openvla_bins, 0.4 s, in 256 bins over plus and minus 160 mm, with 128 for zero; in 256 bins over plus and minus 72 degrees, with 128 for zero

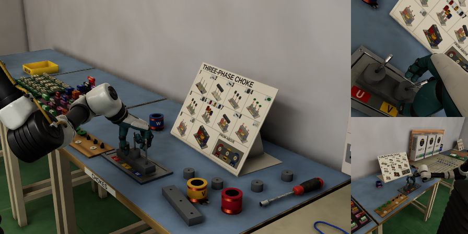R -128 99 1456, 2 93 37, 81 -23 55, 46, tips 15 17 125, 23 78 125, 6 78 125, -10 41 66, -21 40 59. Base. Camera 663, -1 -94 -35

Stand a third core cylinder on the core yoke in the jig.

132 90 108 125 129 129 129 128 128 128 128 128 128 128 128 128 128 128 128 128 128 128 128 128 128
